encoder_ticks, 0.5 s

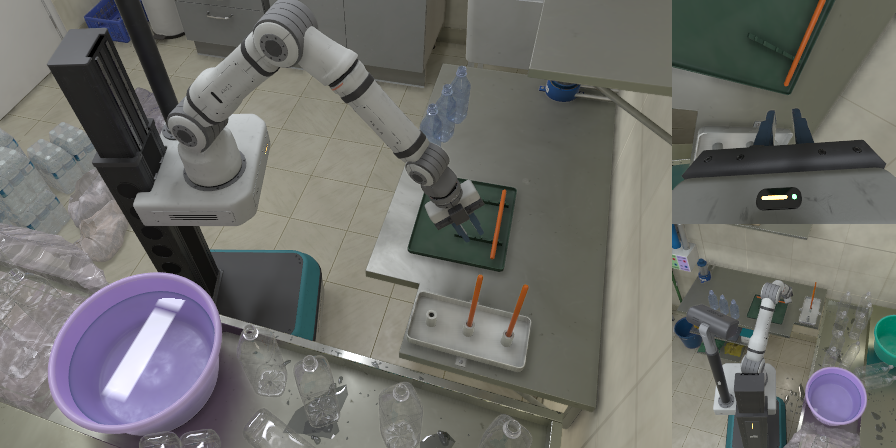R joints 20 40 97 16 14 41, 699 -214 893, 48 -10 -87, 85 28 44, 23. Torso joints 478. Camera 526 -988 1892, -10 62 -78, 99 7 -8
2274,2499,3154,2229,2213,2516,23,478

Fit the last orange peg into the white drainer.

2243,2724,2749,2392,2701,2803,23,478
